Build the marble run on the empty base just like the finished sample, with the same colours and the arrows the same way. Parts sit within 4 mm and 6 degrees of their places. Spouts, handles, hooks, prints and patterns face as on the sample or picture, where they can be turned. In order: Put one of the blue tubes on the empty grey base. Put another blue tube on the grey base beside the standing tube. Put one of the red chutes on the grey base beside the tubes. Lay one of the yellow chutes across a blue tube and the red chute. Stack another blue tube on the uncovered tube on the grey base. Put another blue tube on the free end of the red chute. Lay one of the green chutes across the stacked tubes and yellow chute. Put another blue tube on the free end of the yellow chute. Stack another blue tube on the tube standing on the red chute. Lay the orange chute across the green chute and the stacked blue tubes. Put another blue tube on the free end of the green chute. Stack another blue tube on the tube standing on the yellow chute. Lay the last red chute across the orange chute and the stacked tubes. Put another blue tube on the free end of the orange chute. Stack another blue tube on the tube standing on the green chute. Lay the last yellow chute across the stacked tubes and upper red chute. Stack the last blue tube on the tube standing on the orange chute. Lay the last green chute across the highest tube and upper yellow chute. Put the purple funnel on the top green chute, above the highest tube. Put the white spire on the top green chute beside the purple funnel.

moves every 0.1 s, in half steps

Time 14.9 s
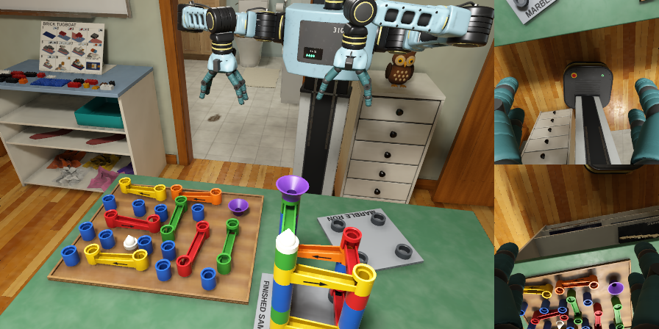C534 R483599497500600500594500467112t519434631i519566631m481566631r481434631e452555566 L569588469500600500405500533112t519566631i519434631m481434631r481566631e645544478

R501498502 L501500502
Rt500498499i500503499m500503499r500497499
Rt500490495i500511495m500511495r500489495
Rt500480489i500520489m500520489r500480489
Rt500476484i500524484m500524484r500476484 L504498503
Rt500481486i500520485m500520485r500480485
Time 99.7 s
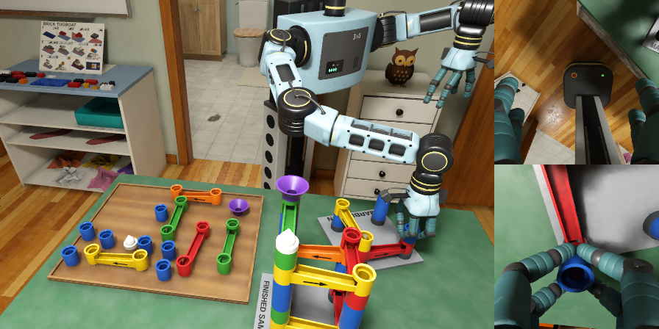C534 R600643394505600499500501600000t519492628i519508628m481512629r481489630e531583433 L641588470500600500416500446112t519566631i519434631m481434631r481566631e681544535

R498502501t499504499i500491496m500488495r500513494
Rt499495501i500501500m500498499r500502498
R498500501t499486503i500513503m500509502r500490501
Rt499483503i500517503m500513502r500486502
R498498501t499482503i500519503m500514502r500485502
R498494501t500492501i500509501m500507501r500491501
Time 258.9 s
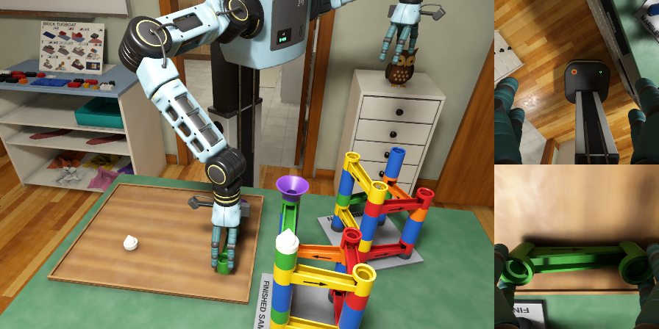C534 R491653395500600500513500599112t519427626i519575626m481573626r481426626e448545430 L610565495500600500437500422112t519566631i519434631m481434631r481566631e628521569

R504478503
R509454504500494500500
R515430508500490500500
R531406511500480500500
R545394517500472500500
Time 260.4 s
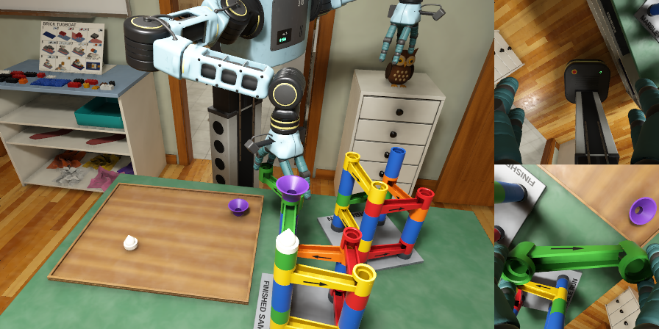C534 R523611404500600500446500584112t519426627i519575626m481573627r481427627e451544428 L610565495500600500437500422112t519566631i519434631m481434631r481566631e628521569

R580430524500450500500e560530467
R580428524500450500500i501488505m501489504r501510504
R579428527500450500500
R579430527500450500500
R579436527500450500500
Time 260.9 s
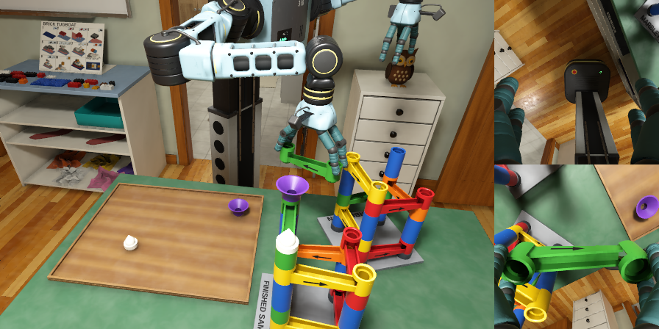C534 R539598409500600500421500561112t519426627i519574626m481573627r481427627e464549422 L610565495500600500437500422112t519566631i519434631m481434631r481566631e628521569

R579444527500450500500
R578458525500450500500
R578472525500452500500
R578484525499452498500
R579492527499450498500
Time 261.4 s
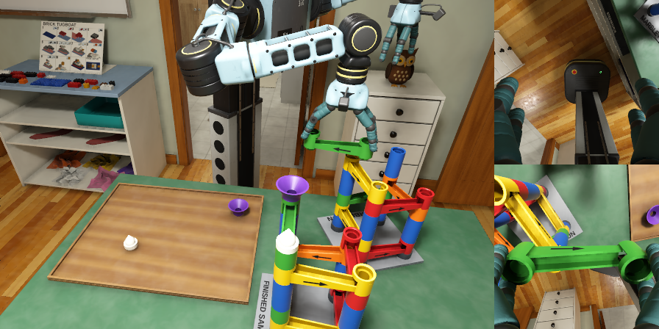C534 R555590413499600500405499530112t519426627i519574626m481573627r481427627e481552418 L610565495500600500437500422112t519566631i519434631m481434631r481566631e628521569

R576496526499452498500
R574498525499452498500
R568498524499458498500
R563498522499460498500
R555498519499466498500i501487505m501490504r501510504
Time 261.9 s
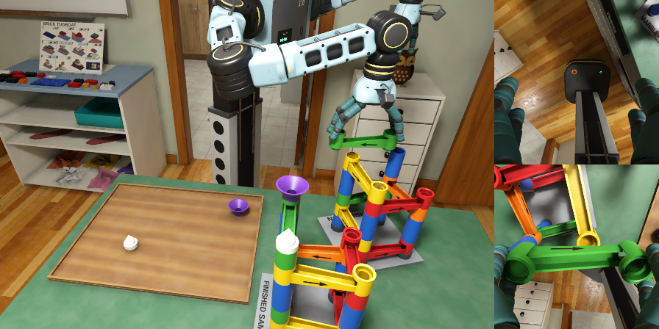C534 R570589418500600500400500499112t519426627i519574626m481573627r481427627e496554418 L610565495500600500437500422112t519566631i519434631m481434631r481566631e628521569

R547498517500470500500
R538498512499476498500
R531498511499480498500
R521498510499486498500e524490503
R514498506500490500500e514488502
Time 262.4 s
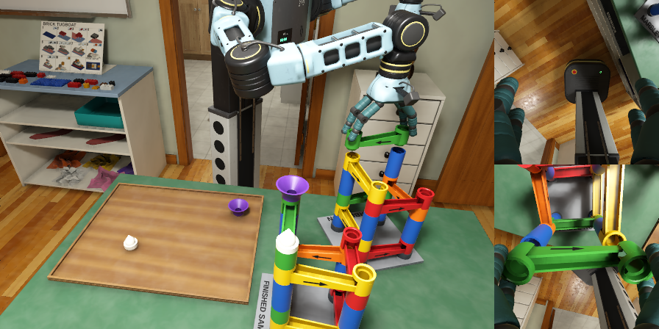C534 R578589420500600500402500481112t519426626i519574626m481573627r481426626e504553420 L610565495500600500437500422112t519566631i519434631m481434631r481566631e628521569

Re509486500
hold
hold
R499498503499500498500
hold
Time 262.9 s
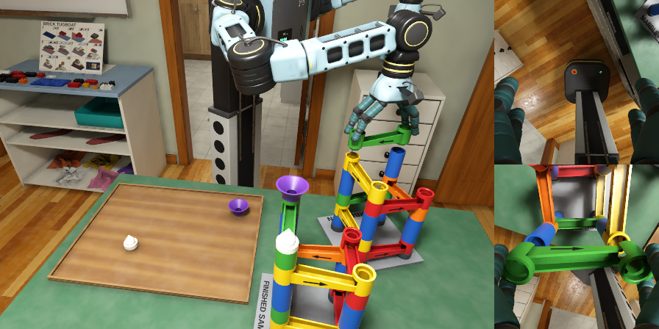C534 R579589420500600500402500479112t519426626i519574626m481573627r481426626e504551419 L610565495500600500437500422112t519566631i519434631m481434631r481566631e628521569

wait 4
R496500502
hold
hold
hold
R497504499501500502500
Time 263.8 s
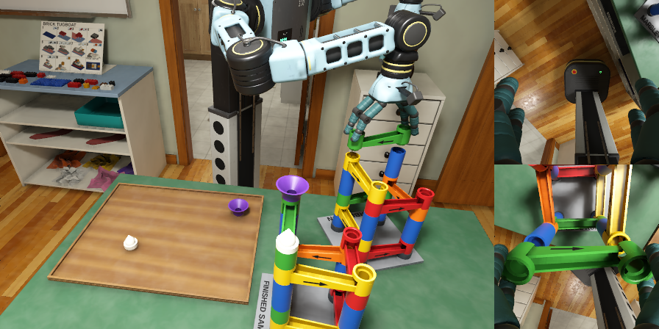C534 R579589420500600500402500479112t519426626i519574626m481573627r481426626e504552419 L610565495500600500437500422112t519566631i519434631m481434631r481566631e628521569

R497510499
R497518499
R497522499
R498522501
R498520501500498500500
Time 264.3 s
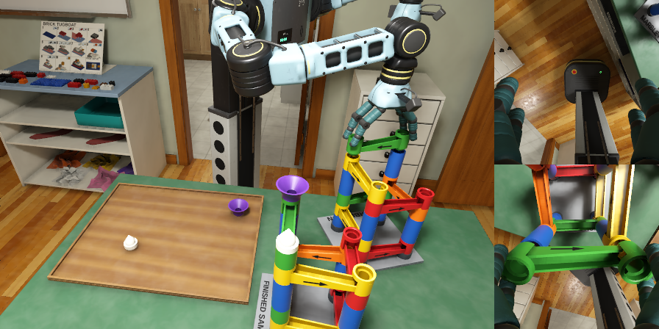C534 R579593420500600501402500479112t519426626i519574626m481573627r481426626e504553420 L610565495500600500437500422112t519566631i519434631m481434631r481566631e628521569

R499518503t498507503i501488505m501490504r501509504
R499516503
R499516503500500500500
R499518503
R498518501
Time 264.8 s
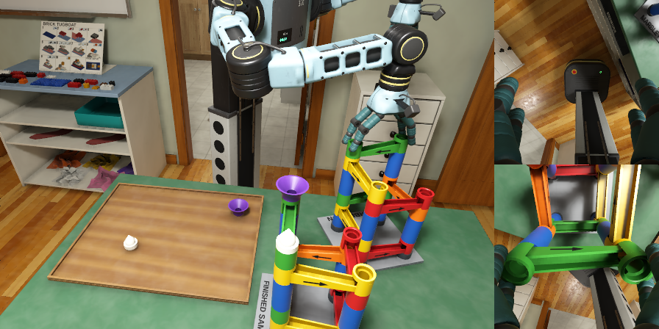C534 R579596420500600501402500478112t518426626i519574626m481573627r481426626e503554420 L610565496500600500437500422112t519566631i519434631m481434631r481566631e628521569

R498520501
hold
hold
R498510501t500508504i500489505m500489505r500514506
R498504501
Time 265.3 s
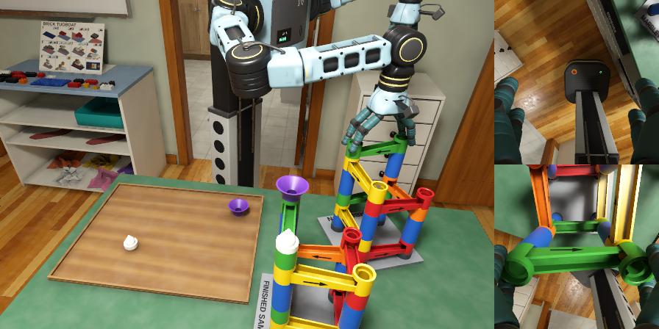C534 R579596420500600500402500479112t519426626i519574626m481573627r481425626e503554420 L610565496500600500437500422112t519566631i519434631m481434631r481566631e628521569

hold
R498504501
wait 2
Rt500503502i500494503m500494503r500506503
R498504501t499500500i500501500m500501500r500499500
R498502501t500498498i500502498m500502498r500498498
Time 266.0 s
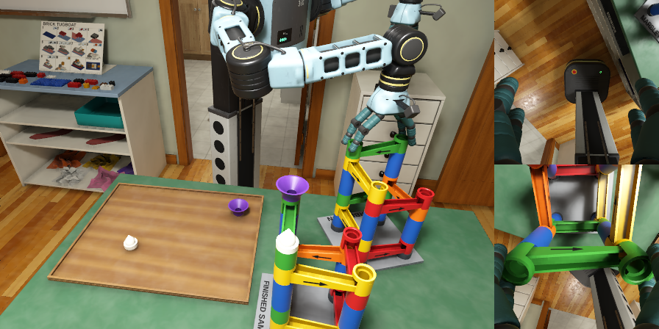C534 R579596420500600501402500478112t519425626i519576625m481575626r481425626e503554420 L610565496500600500437500422112t519566631i519434631m481434631r481566631e628521569

R498500501t500496497i500504497m500504497r500496497
R498498501t500491494i500509494m500508494r500492494
R496494502t499491494i500510494m500509494r500491494
R497484504t499495496i500504497m500506496r500494496
R494472505t499499499r500498498
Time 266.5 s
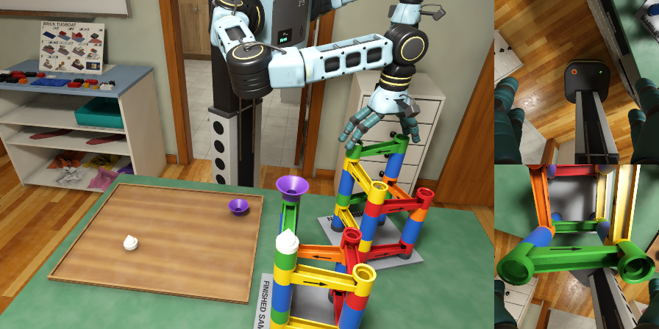C534 R579595420499600501402500478112t519417620i519584620m481583620r481417620e503554420 L610565495500600500437500422112t519566631i519434631m481434631r481566631e628521569

R482458514r500500501
R464450523t500506504i500494503m500494504r500506504
R434466538t500513508i500487508m500488508r500513508e447484489
R407492550i500487509m500488508r500510507
R388528553t500512507m500487508r500513508
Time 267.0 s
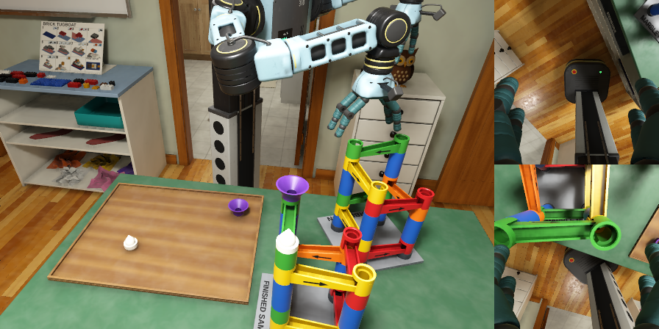C534 R568589425500600500402500478112t518429628i519572628m481573627r481427627e496551418 L610565496500600500437500422112t519566631i519434631m481434631r481566631e628521569

R382558551t500510504i500490505m500487505r500512505
R384578546501502502500t500510503i500488503m500487503r500514503
R386588540t500512501i500488501m500489501r500512501
R387592533t500513500i500487500m500487500r500512500
R387592529t500512500i500488500m500488500r500512500
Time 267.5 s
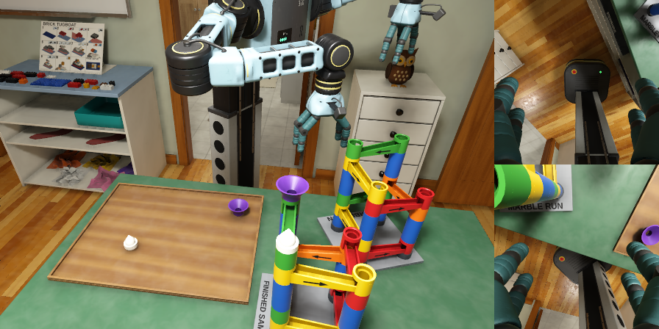C534 R546605433500600500402500480093t518447631i519556631m481555631r481445631e473553420 L610565495500600500437500422112t519566631i519434631m481434631r481566631e628521569

R387592520t500512500i500488500m500488500r500512500
R387592515t500512500i500488500m500488500r500512500
R386592509t500512500i500488500m500488500r500512500
R386592505500500500500t500505500i500489500m500489500r500511500
R387588499t500505500i500495500m500495500r500505500
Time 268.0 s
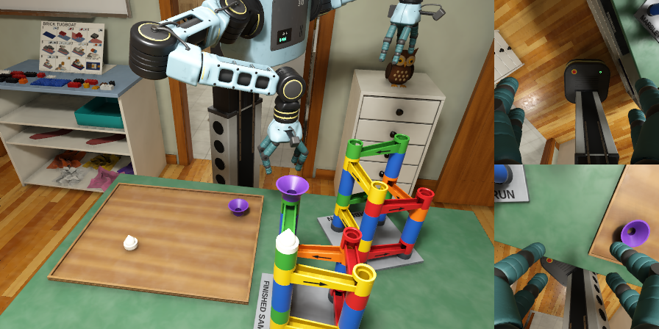C534 R523624435500600500402500480062t518461631i519539631m481539631r481461631e452546427 L610565495500600500437500422112t519566631i519434631m481434631r481566631e628521569

R391586493i500495500m500496500r500504500
R398578489t500507499i500491499m500491499r500509499
R408572487t500501500i500498500m500498500r500502500
R419562487
R430552486
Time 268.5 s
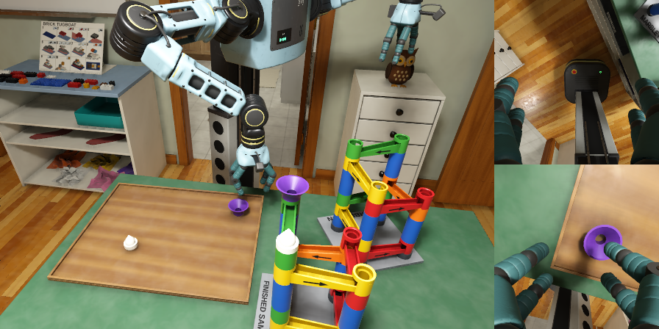C534 R504639432500600500402500480055t518465631i519535631m481535631r481465631e443539433 L610565495500600500437500422112t519566631i519434631m481434631r481566631e628521569

R443542489
R454534490498502501500
R465524493
R475516495
hold
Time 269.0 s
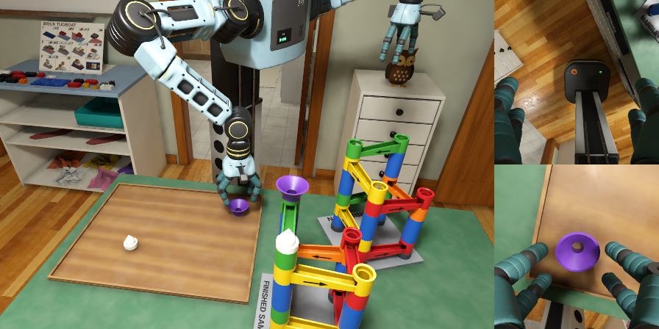C534 R496646430500600500402500480056t518464631i519536631m481536631r481464631e442537435 L610565495500600500437500422112t519566631i519434631m481434631r481566631e628521569

R493504499
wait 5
R502498504
hold
hold
hold
R500504504
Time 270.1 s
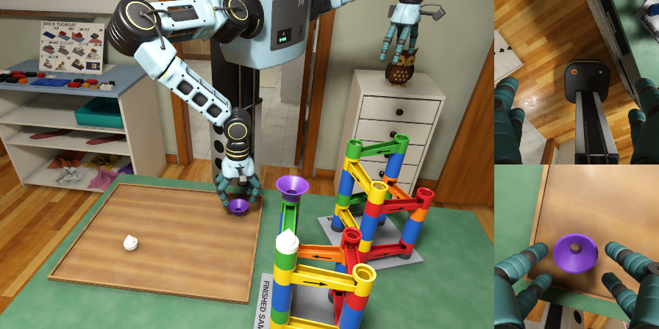C534 R496646430500600500402500480056t518464631i519536631m481536631r481464631e442537435 L610565495500600500437500422112t519566631i519434631m481434631r481566631e628521569

R501510506
R501520506
R503526505
R502530504
R502528504501500497500t500505500i500495500m500495500r500505500
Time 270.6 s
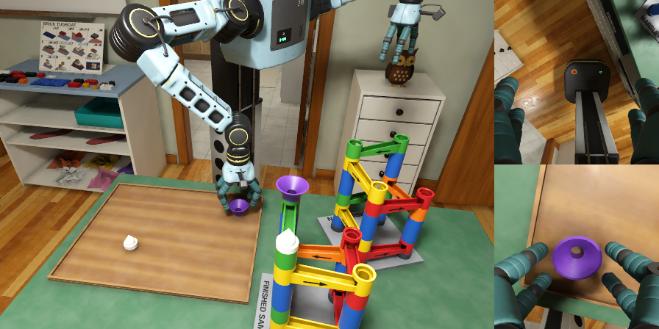C534 R496651430500600500402500480056t518464631i519536631m481536631r481464631e444540433 L610565495500600500437500422112t519566631i519434631m481434631r481566631e628521569

R500522504
R499514503t500505500i500495500m500495500r500505500
R499508503t500505500i500495500m500495500r500505500
Rt500505500i500495500m500495500r500505500
Ri500495500m500495500r500505500
Rt500503499i500495499m500495499r500505499
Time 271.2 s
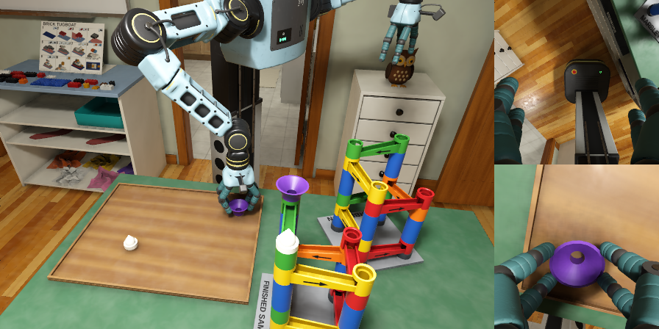C534 R496653431501600500402501480043t518471631i519530631m481530631r481471631e445541432 L610565495500600500437500422112t519566631i519434631m481434631r481566631e628521569

Rt500504499i500493499m500493499r500506499
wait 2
R501488502
R504474503498500501500
R508452503
R517430503
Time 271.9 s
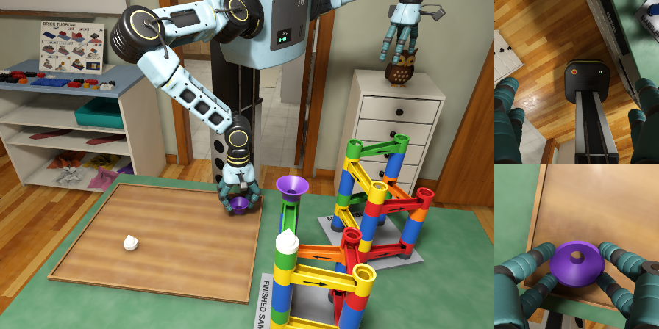C534 R497650430500600500402500480042t518472631i519529631m481529631r481471631e444540433 L610565495500600500437500422112t519566631i519434631m481434631r481566631e628521569

R534408501e479472520
R552394500501500502500
R572390501
R586390501
R595394501500498500500
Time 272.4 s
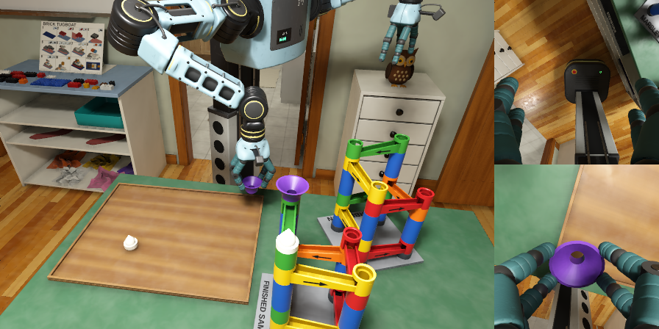C534 R507630430500600500402500480042t518472631i519529631m481529631r481471631e442537435 L610565495500600500437500422112t519566631i519434631m481434631r481566631e628521569

R598396499
R600396498
R603396499
R603396499
R603396499
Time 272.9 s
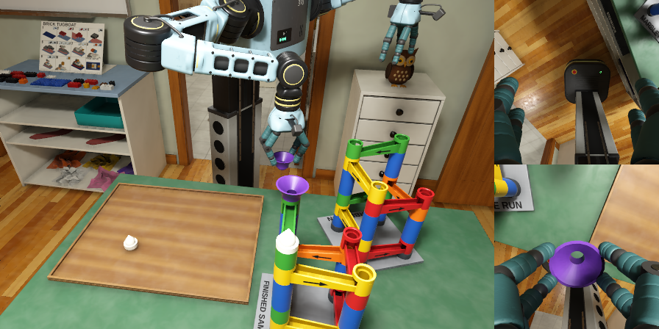C534 R527610429500600500402500480042t518472631i519529631m481529631r481471631e452544427 L610565495500600500437500422112t519566631i519434631m481434631r481566631e628521569

R603396499
R603396499
R604396501
R606398500e629506467
R613410501500498500500e636492475
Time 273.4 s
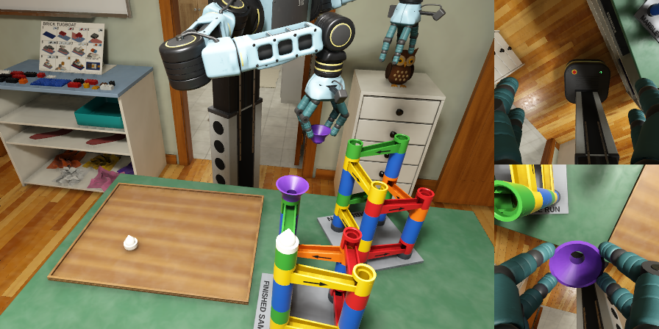C534 R548590428500600500402500480042t518472631i519529631m481529631r481471631e473550419 L610565495500600500437500422112t519566631i519434631m481434631r481566631e628521569

R621426499e633468484
R626448501e634460494
R628468500e623458504
R623480498e616462512
R614488498e607472520
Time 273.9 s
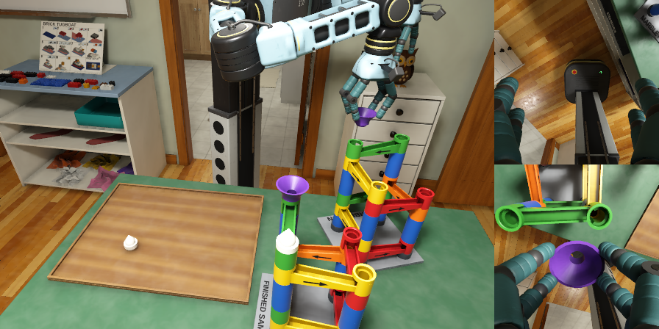C534 R572580428499600501402499479042t518472631i519529631m481529631r481471631e499543418 L610565495500600500437500422112t519566631i519434631m481434631r481566631e628521569

R597492497e592478522 Le499500498
R585494499
R569494498
R555496499
R540498500
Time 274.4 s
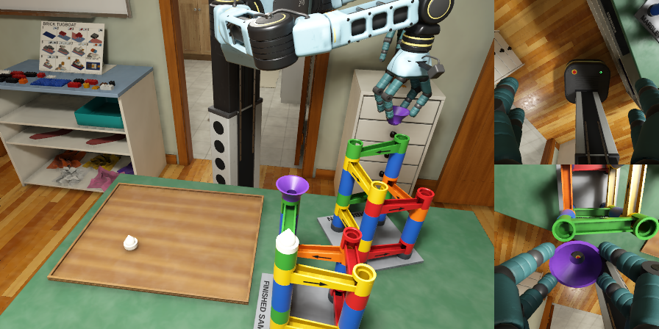C534 R589578427499600500402499479042t518472631i519529631m481529631r481471631e515540422 L610565496500600500437500422112t519566631i519434631m481434631r481566631e628521569

R530498501
hold
hold
hold
hold
hold
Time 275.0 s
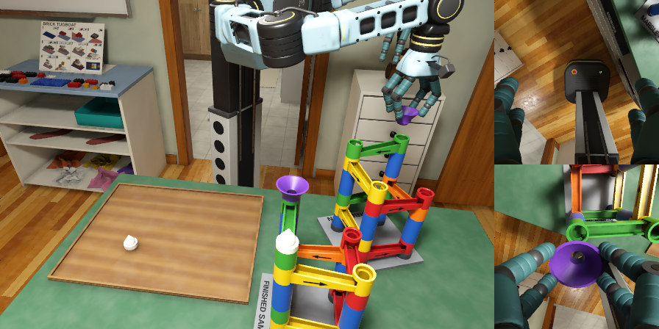C534 R593578427500600500402499479042t518472631i519529631m481529631r481471631e519539424 L610565496500600500437500422112t519566631i519434631m481434631r481566631e628521569

hold
hold
R496500502
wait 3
R498502496
R498506492499498498500
R501514484501500497500
R501522479
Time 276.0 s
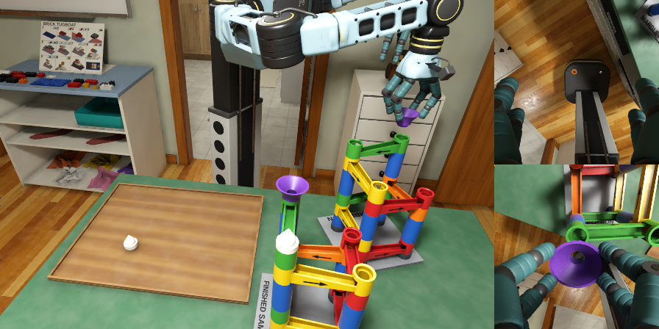C534 R593579426500600500402500478042t518472631i519529631m481529631r481471631e518540424 L610565496500600500437500422112t519566631i519434631m481434631r481566631e628521569

R500526482501500497500
R498528487
R497526495
R497522499
R498516501
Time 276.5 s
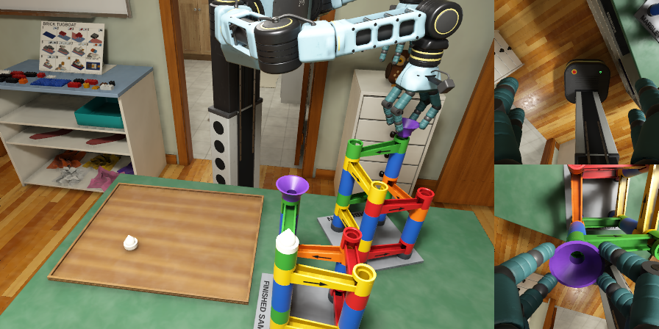C534 R593585423501600500402501479042t518472631i519529631m481529631r481471631e517542423 L610565495500600500437500422112t519566631i519434631m481434631r481566631e628521569

R499510503
hold
Rt500502500i500496499m500496499r500504499
Rt500501500i500499500m500499500r500501500
R498500501t500499500i500501500m500501500r500499500
Rt500497500i500504500m500504500r500497500
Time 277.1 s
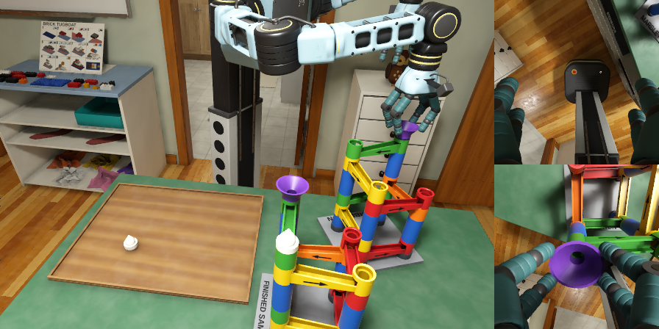C534 R594586423501600500402501478043t519471631i519530631m481530631r481470631e517543423 L610565496500600500437500422112t519566631i519434631m481434631r481566631e628521569

Rt500495500i500505500m500506500r500495500
Rt500494500i500506500m500506500r500494500
Rt500496500i500503500m500504500r500496500
hold
hold
R496490502
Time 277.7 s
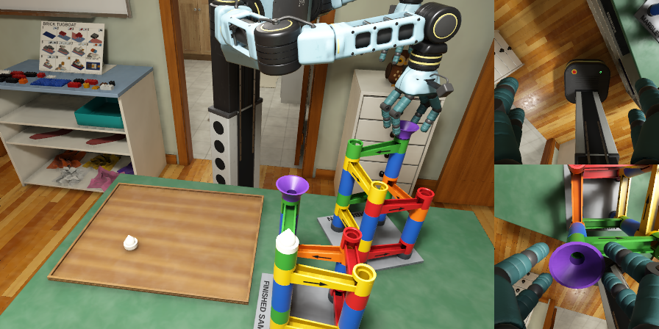C534 R594586423501600500402501478054t519465631i519535631m481535631r481465631e517543423 L610565496500600500437500422112t519566631i519434631m481434631r481566631e628521569

R496482502498500501500
R497476504
R499480503
R499486503
hold
